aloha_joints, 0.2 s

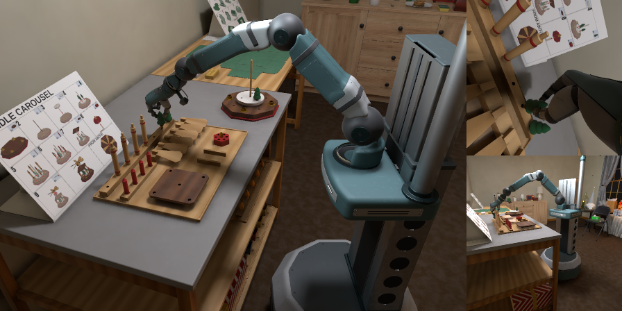R joints 23 40 81 16 -32, 702 -279 845, 3 -36 -93, 100 3 2, 6, tips 16 31 124, 16 59 125, 6 44 69. Torso joints 474. Base. Camera 423 937 1486, 1 -83 -56, -100 -1 -1
[0.403, 0.693, 1.421, 0.282, -0.557, 0.06, 0.016, 0.031, 0.124, 0.016, 0.059, 0.125, 0.006, 0.044, 0.069, 0.474, 0.000, 0.000, 0.000]

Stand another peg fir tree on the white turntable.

[0.424, 0.635, 1.440, 0.322, -0.560, 0.00, 0.016, 0.042, 0.121, 0.018, 0.048, 0.122, 0.006, 0.044, 0.067, 0.474, 0.000, 0.000, -0.001]
